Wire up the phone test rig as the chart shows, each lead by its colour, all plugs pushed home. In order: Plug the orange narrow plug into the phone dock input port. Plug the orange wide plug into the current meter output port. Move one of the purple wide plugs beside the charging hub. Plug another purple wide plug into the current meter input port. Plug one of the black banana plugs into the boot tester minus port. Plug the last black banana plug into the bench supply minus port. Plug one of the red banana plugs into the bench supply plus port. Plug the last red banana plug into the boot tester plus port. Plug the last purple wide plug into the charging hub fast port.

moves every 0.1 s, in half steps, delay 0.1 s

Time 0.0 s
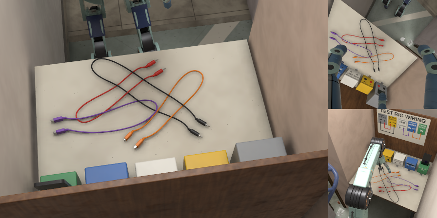C564 R481743453500600501597500525142t500418647i571541647m429541647e451681534

hold
B503502499
B510508496
B519516492
B528524488
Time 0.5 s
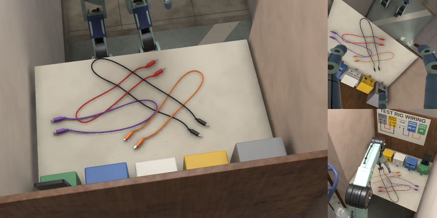C564 R482743451501600500597499524142t500418647i571541647m429541647e452681533

B535529486
B538531485
B538530485
B535528485
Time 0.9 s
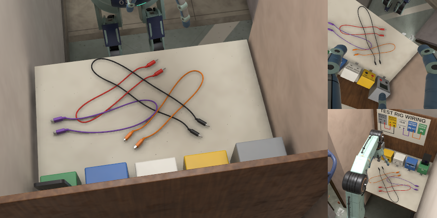C564 R496743436500600501598500520142t500418647i571541647m429541647e470681518

B528523488
B520517491
B511509496
hold
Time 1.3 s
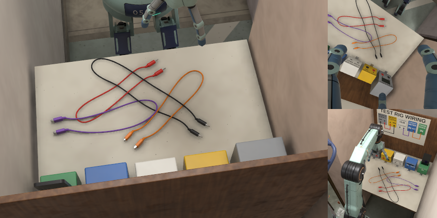C564 R503743427500600501599500517142t500418647i571541647m429541647e479681510

hold
hold
hold
hold
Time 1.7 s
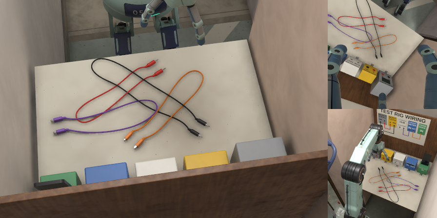C564 R502743427500600500599500517142t500418647i571541647m429541647e479681511

hold
hold
R498502498496496503500t500505500i495497500m505497500
R495504495493490507500t500512500i490494500m510494500
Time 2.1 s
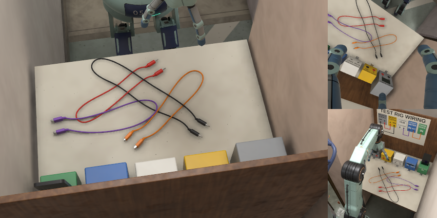C564 R502743427500600500599500517142t500418647i571541647m429541647e479681510

R495506495491488508500t500511500i490494500m510494500
R495510493489488508500t500509499i491495499m509495499
R490524490488484510500t500506500i491495500m509495500
R485538486488482512500t500505500i490495500m510495500
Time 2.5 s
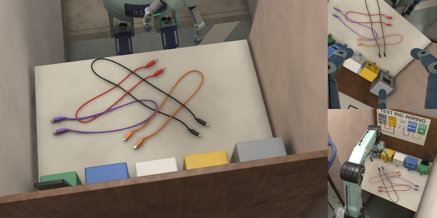C564 R501746425493599491596509528115t500433647i556532647m444532647e478681513

R483544485486482513500t500506500i490494500m510494500
R483544483486482513500t500507500i490494500m510494500
R483546483486482513500t500508500i490494500m510494500
R483552483486482511500t500508500i490494500m510494500
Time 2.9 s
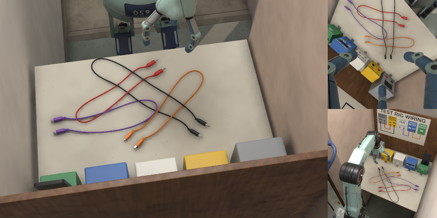C564 R497756421486597480590521539091t500441647i544526647m456526647e478680515

R483552483486484511500t500508500i490494500m510494500
R483552483488484512500t500509500i490494500m510494500
R483552483488484510500t500509500i489494500m511494500
R483552483488486510500t500511500i489494500m511494500
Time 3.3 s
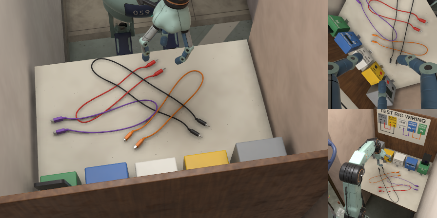C564 R493767417482593469582532547066t500452647i532519647m468519647e478681514

R483550485488486510500t500512500i489494500m511494500
R485548484488486510500t500512500i489494500m511494500
R483548483490486510500t500512500i495497500m505497500
R483548485489486508500t500513500i495497500m505497500
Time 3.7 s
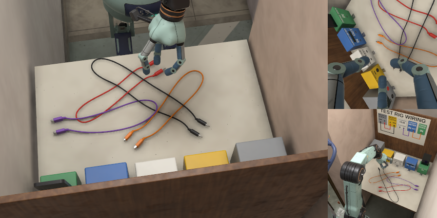C564 R490777413479589460575541552040t500465647i521512647m479512647e478681512

R485548484489486508500t500513500
R485546486490488510500t500503499i494497498m506497498
R485546486490488510500t500508496i486492493m514492493
R487544486491488508500t500505499i495497498m505497498
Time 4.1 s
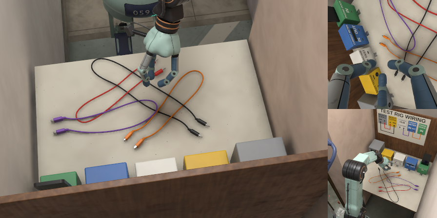C564 R486788409477584450566551556020t500477645i514508645m486508645e480683507

R487544486491488508500t500512496i489494494m511494494
R485544486489488508500t500516493i485491490m515491490
R485544486491488508500t500497502i508504504m492504504
R487540486491488508500t500491505
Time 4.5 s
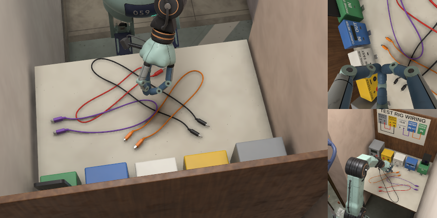C564 R483798406478579443558558558001t500489642i507503641m493503641e481685500

R487540486491490508500
R488538488491490508500
R490538488491488508500
R490538488491488508500
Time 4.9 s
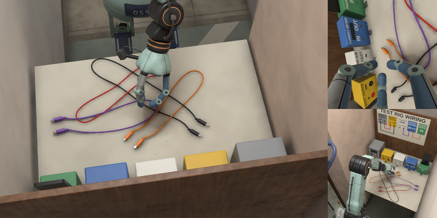C564 R480806403478574437549564558023t500480647i517509647m483509647e482689492

R490536488491490506500
R490534488491490506500
R492534489491490508500
R492532491493490507500
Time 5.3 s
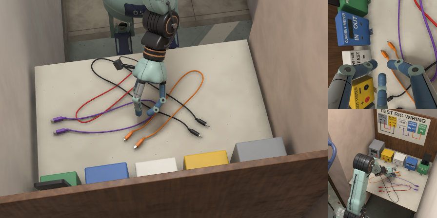C564 R478813401480570431543569558023t500480647i517509647m483509647e482692486

R494528491495492505500
R495520493494494503500
R497514494496496503500
R497512496496496503500
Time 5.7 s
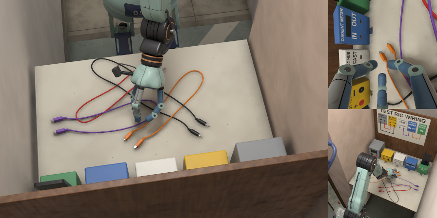C564 R477819399481566427537573557023t500480647i517509647m483509647e483697479

R497512496496496503500
R497510496496496503500
R500510498498496502500
R500508498498498502500
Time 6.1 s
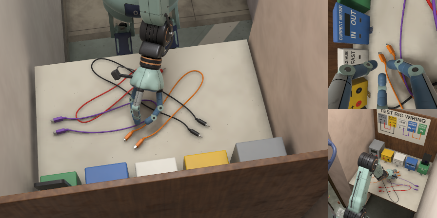C564 R477821398482564425534575557023t500480647i517509647m483509647e483700476

R498508498498498502500
R497506496498498502500
R498506498498498500500
R500504498498498500500
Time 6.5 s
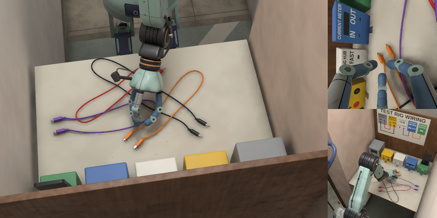C564 R476822397483563424532576556023t500480647i517509647m483509647e483701474

hold
hold
hold
R493504493500502500500
R485508486500506500500
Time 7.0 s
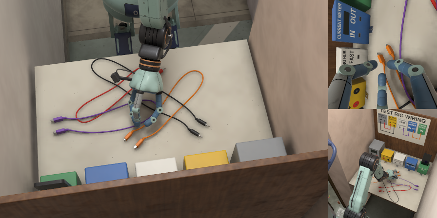C564 R476823397483563424532577556023t500480647i517509647m483509647e483701474

R481508485500508500500
R481508487500508500500
R483508485500506500500
R485510486500506500500
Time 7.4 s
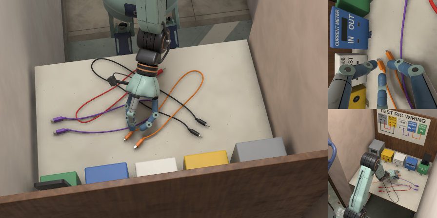C564 R472824394479563425535577554023t500480647i517509647m483509647e482704471

R490516492
R497522496500502500500
R500520500
R500518500
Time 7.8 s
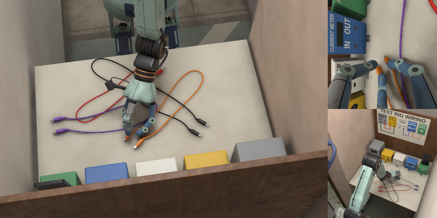C564 R470828392477563426536577553023t500480647i517509647m483509647e482707468

hold
R500504500
Ri501503500
hold
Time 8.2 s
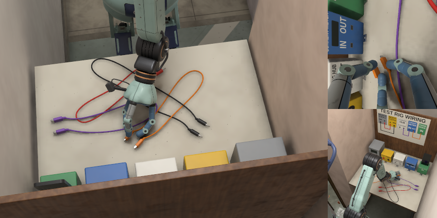C564 R470830392477563426536577553022t500480647i516508646m483509647e482708467

Rt500505500i496500501m505498500
Ri497500501
R500504498t500505500i496500501m505497500
R500506498t500505500i495499500m505497500
Rt500505500i495499500m505497500
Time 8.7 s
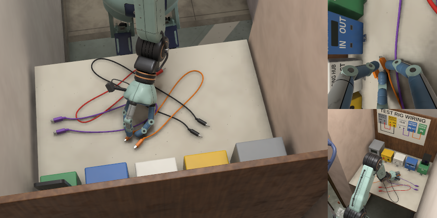C564 R470830392477563426536577553013t500486647i513506646m488507647e482708467

R502504500t500505500i495499500m505497500
Rt500505500i499502500m501499499
Rt500505500
R500502498t500506500
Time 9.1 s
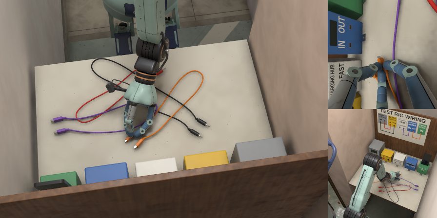C564 R470830392477563426536577553005t500492647i512504647m490505647e482709467

Rt500502498i495500498m505498498
R500502500t500505496i490497496m510495496
R500496500t500505496
R500488500
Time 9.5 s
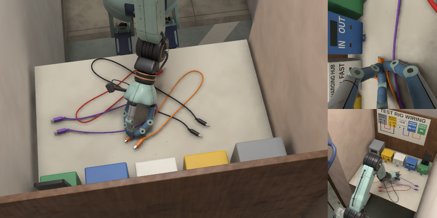C564 R470830392477563426536577553002t500494646i511503646m491504647e482708467

R500478500
R500472500m509496495
R500464500
R500464500
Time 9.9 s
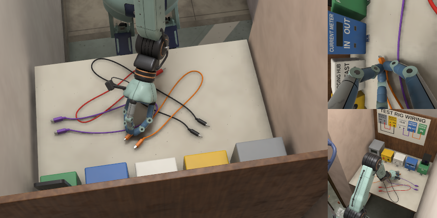C564 R470825392477563426536577553001t500495645i511504647m492504647e482704471

R500476500
hold
hold
Rt500503499
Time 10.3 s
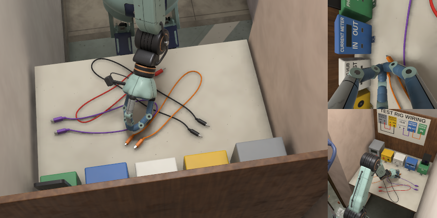C564 R470821392477563426536577553000t500496645i508504646m493504646e481702473

hold
Rm507496496
hold
R502496502t500503498m507496496
R507480505503496504500t500498500i499500499m502499498
R514472508504492510500t500490501i505504500m494503500
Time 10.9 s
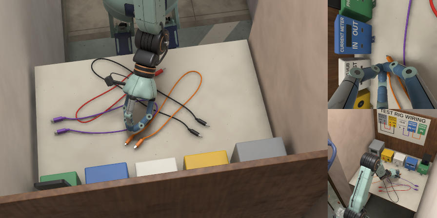C564 R471821393477563426536577554000t500495645i508504646m493504646e481701475

R522484510504488513500t500486501i509506500m490505500
R528504509506486513500i508505501
R525516506506486511500
R517520505506490509500
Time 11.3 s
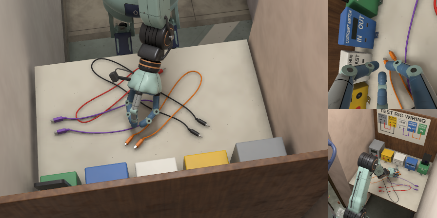C564 R476818395478564426524577559020t500481646i516509646m484509646e484700476

R508518501503494506500m499501500
R503516495
R499514496500498502500
R500510498
